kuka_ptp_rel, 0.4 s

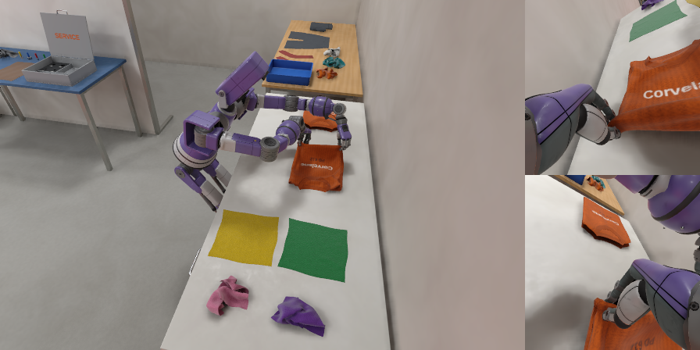R joints 113 -7 -89 80 -110 56 -160, 442 267 900, 0 0 -100, 33 94 0, 4, tips 14 29 124, 21 48 125, 4 48 126, -13 48 122. L joints 103 43 -58 49 94 -71 -49, 664 316 900, 0 0 -100, -67 74 0, 3, tips 15 -40 124, 21 -60 124, 4 -57 127, -13 -52 122. Torso joints 371. Base. Camera 795 -1225 1956, -28 70 -66, 92 39 2

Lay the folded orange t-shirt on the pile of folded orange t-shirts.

R: PTP_REL {A1 0.02, A2 0.10, A3 0.00, A4 0.20, A5 -0.06, A6 0.01, A7 0.11}
R: GRIP(0.4)
L: PTP_REL {A1 -0.03, A2 0.10, A3 -0.01, A4 0.29, A5 -0.04, A6 0.03, A7 0.19}
L: GRIP(0.4)
SET_base({forward -10.8, left 53.2, turn_left 0.00})
